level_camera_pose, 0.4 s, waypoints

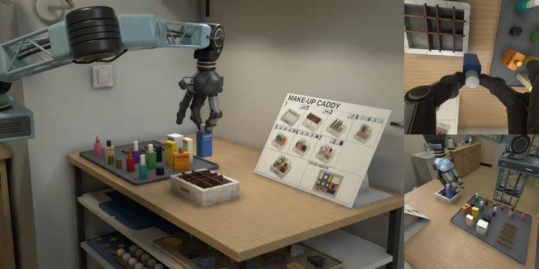R 5 352 1668, -4 100 5, -59 -6 80, 18, tips 0 -21 176, 30 98 176, 0 20 177, -30 106 172. Camera 544, 0 22 97, 100 1 0
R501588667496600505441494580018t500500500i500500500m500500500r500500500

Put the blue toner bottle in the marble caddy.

R503591649496600505443493582003t500511495m500482493
